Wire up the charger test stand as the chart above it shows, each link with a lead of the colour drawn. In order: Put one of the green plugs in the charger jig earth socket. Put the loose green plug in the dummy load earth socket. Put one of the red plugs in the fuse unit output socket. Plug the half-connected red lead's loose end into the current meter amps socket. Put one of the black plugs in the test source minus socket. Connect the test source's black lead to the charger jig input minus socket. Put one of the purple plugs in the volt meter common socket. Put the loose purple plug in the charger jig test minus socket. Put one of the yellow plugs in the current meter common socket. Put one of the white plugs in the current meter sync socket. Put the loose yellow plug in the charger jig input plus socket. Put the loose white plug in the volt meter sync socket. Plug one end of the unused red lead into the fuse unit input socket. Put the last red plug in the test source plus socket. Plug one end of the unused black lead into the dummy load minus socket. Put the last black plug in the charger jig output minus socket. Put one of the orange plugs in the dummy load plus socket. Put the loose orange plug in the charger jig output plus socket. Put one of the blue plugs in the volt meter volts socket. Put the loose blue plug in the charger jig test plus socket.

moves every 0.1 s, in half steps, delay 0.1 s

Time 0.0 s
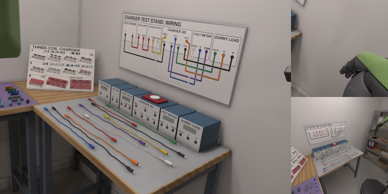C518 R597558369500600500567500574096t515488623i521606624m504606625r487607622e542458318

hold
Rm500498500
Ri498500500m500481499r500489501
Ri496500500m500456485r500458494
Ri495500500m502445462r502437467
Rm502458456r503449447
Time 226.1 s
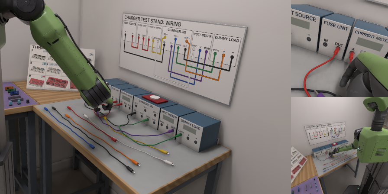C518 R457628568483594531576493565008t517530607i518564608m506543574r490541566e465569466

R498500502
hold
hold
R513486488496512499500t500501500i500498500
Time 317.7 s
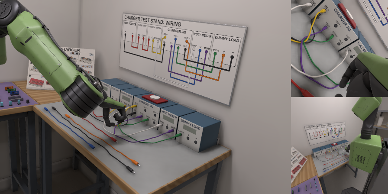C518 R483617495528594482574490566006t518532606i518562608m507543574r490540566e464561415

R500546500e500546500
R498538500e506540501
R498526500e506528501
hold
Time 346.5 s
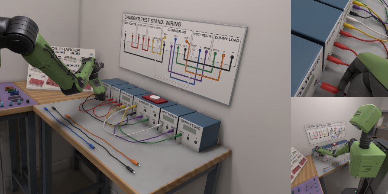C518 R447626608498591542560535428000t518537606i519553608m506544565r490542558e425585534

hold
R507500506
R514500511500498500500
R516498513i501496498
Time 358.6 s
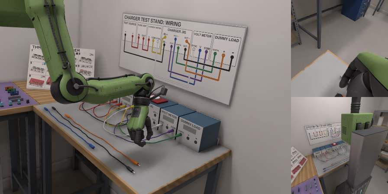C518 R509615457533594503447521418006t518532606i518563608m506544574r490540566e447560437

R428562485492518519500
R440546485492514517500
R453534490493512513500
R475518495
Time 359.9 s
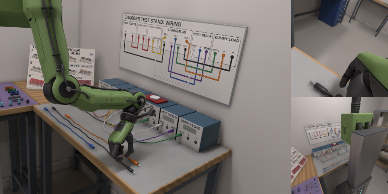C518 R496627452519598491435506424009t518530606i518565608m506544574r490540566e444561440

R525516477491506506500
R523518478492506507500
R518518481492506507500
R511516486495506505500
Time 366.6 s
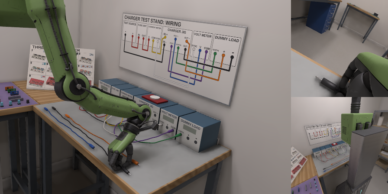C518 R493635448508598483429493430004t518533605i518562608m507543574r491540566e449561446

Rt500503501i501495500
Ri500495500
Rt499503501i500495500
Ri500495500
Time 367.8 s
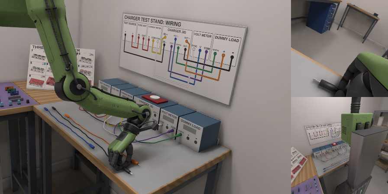C518 R493635448508598483430494429000t518538605i519552608m507544570r490540561e448561445

R509470475506486483500t500503499i501496498m500500497r500500497
R522462455505478477500t500502499m500500497r500501497
R541458429504468470500m500500497
R557458414503462466500t500503499m500501498r500501499
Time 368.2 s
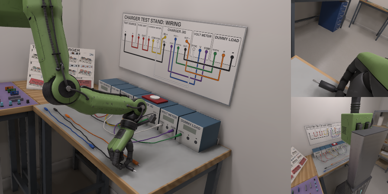C518 R498628440526596489441507420000t518537606i519552608m507544566r490541558e442560430

R556458416501458467500r500501500
R545458430500458471500t500504499
R531464447500462480500t500503499m500500499r500501499
R520472463499470485500r500501500
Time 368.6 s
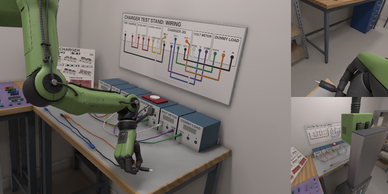C518 R509619426546589500469516407000t518537606i519553608m507545565r490542558e439551409

R510484482499482494500m499500500
hold
R502498500
R500498500500500500500
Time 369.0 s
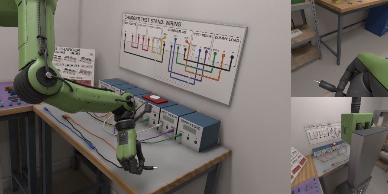C518 R510617424548588504477517404000t518537606i519553608m506545564r490543558e438547405

hold
hold
B500500502
B500500510
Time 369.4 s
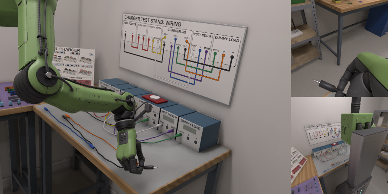C518 R510617424548587504477517404000t518537606i519553608m506545564r490543558e438547405

B500500521
B500500534
R502500502 B500500546
B500500556
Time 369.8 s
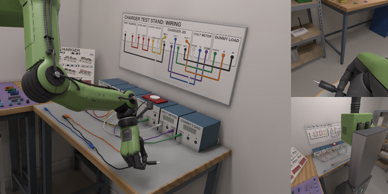C518 R514617435548588508485517403000t518537606i519553608m506545564r490543558e444547410

B500500565
R500500502 B500500572
B500500578
B500500581
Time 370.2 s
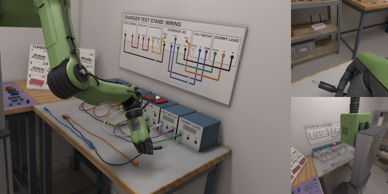C518 R520617463545588517505517402000t518537606i519553608m506545564r490543558e456548424

R500498502 B500500582
B499500583
B499500581
B500500578
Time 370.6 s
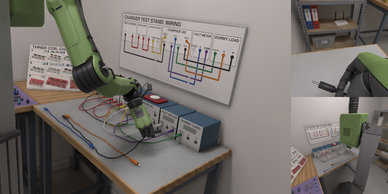C518 R519617495540588527528517405000t518537606i519553608m506545564r490543558e466548443

B500500572
B500500564
B500500555
R498500498 B500500546
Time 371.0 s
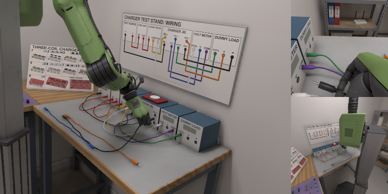C518 R513617521534588534545517412000t518537606i519553608m506545564r490543558e471548460

B500500535
R500500498 B500500522
R500500498 B500500510
R501500496
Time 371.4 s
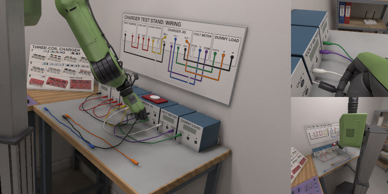C518 R510617531532588536551517416000t518537606i519553608m506545564r490543558e472548467

hold
hold
hold
hold
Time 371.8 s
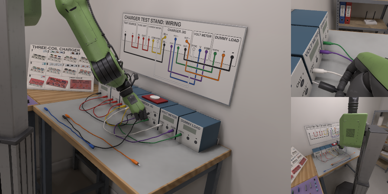C518 R510617530532588537551517416000t518537606i519553608m506545564r490543558e472547466

R518506483492496498500
R537510461485490495500
R557510440479488494500
R570504429475486491500
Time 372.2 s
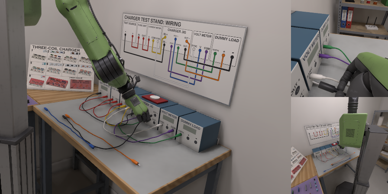C518 R516619523532590530556508417000t518537606i519553608m506545564r490543558e475544464

R576498420471488490500
R577494416469490490500
R577494414469494490500
R576494412471496492500
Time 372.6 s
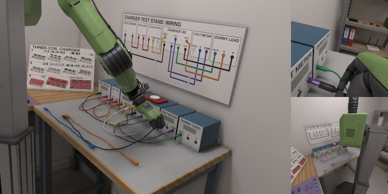C518 R532619506537592514562487422000t518537606i519553608m506545564r490543558e481537461

R574498411473498492500
R571504413475498495500
R570512419478500497500
R566516430482502500500t500504498i501495497
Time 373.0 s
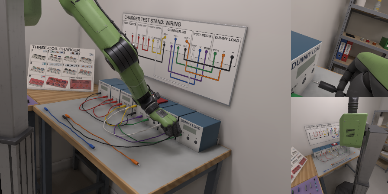C518 R547620487540592498562472427000t518537606i519553608m506545564r490543558e484534460

R554520458487504503500t500505498i501494497m501500499r500500499
R540522484493504505500t500506497i501493496
R528520504499502506500t500507497r500500498
R518514512501500504500t500508497i501492495m500500499
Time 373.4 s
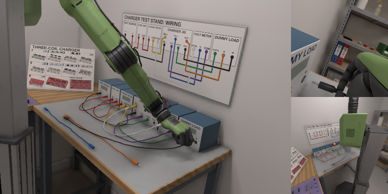C518 R557624482536593492562469427000t518538606i519552608m507545564r490543557e484538467

R510506510t500505498i501494497
Rt500503499i501496498
Rm500500501r500500501
hold
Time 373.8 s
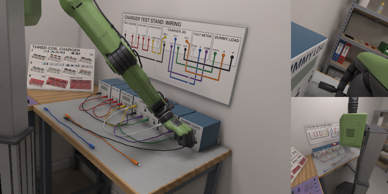C518 R558625483535593492562471427000t518537606i519552609m507545563r490543556e484538469

Rm500500502r500500502
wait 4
R498500502502504498500
R498500502505508495500
R500500502505506497500
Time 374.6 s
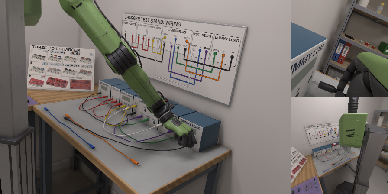C518 R558625483536593493560471426000t518537606i519552609m507545565r490543558e484539469

R504500503
R505500505
R505500507
R505500505
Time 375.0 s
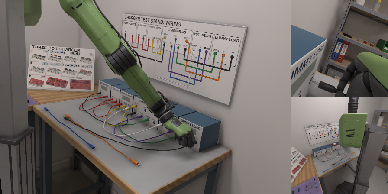C518 R558625484537593494559472424000t518537606i519552609m507545565r490543558e484539471

R505500505
hold
hold
Rt500504498i500495497
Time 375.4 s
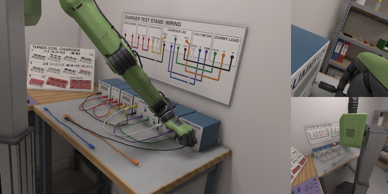C518 R559625484537593494559472424000t518537606i519552609m507545565r490543558e484539472

hold
Ri501495497
Rr500499500
R505500505502498500500
R514500511
R521498517502498500500
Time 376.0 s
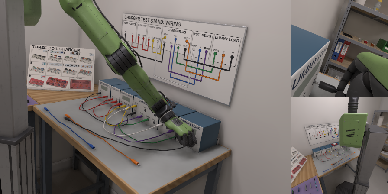C518 R560625485536593495559472425000t517537606i519552609m507545565r490542558e484539472

R520498521502498500500t501505498m500500499r500501499
R518498520502498500500t502506497i501493496
R518496522t503507497m500500498
R519496526502498500500t503508496i502492495r500500499
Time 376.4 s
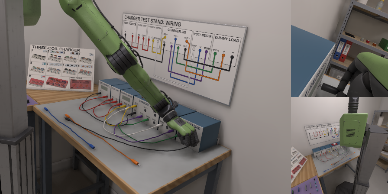C518 R562625486536593495560473424000t515537606i519553609m507545564r490543557e484540475

R521494529i502491495
R517496526502498500500t505508496i502490494
Ri500490493
R510498520
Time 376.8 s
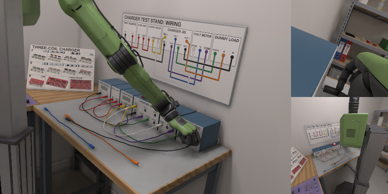C518 R563625487535593496560474424000t511537606i519554609m507545563r490543556e485540477

R500500510
R496502507
R499502506500500500500
R501500506
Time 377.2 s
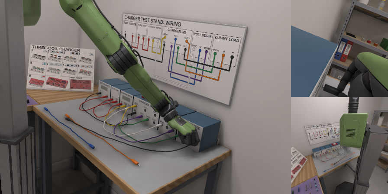C518 R562625487536593496561474425000t513537606i519554609m507545563r490543556e485540475

hold
hold
R504498509
R504496511
R509494514
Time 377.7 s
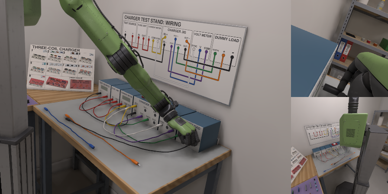C518 R562625487536593496560473425000t513537606i519553609m507545563r490543556e485540475

R514494519
R518494522
R516494522
R516496524
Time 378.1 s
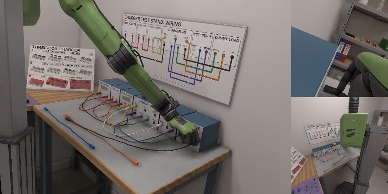C518 R563625487536593495560473424000t512537606i519554609m507545563r490543556e485540477

R512496521502498500500
hold
hold
R509496514
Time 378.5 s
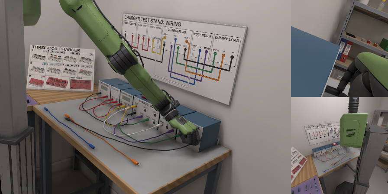C518 R563625488535593496560474425000t512537606i519554609m507545563r490543556e485540477

R508498512
R499498504500500498500
R492500498
R493502494
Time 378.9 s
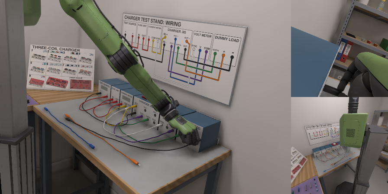C518 R563625488536593496560473425000t514537606i519553609m507545563r490543556e485539475

hold
hold
R498498502i502491494
Rt503507497i502492495
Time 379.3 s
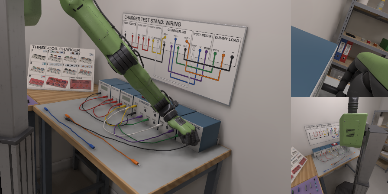C518 R562625487536593496560473425000t516537606i519553609m507545563r490543556e485539475

Rt502508496i502491494
Rt502507497i501492495
Rt501504498i500495496m500500502r500500502
Rt501499500i499503498m500499507r500499505
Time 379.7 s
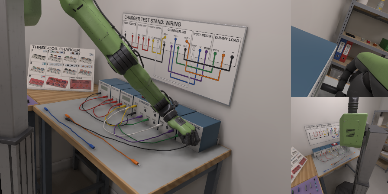C518 R562625487536593496560473425000t516537607i519553609m507545563r490543556e485539474

Rt501495501i499509499m500498508r500499505
Rt501494501i498509499m500499508r500497507
Rt501494501m499500505r500499505
Rt500498499i499502500r500499504
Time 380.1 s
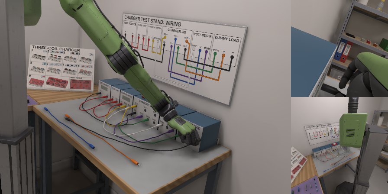C518 R562625487536593496560473425006t518531607i518562608m507543573r490540564e485539474

Rt500500499
R498498500
R492482498497498495500
R486464499496498491500
R471454502494492491500
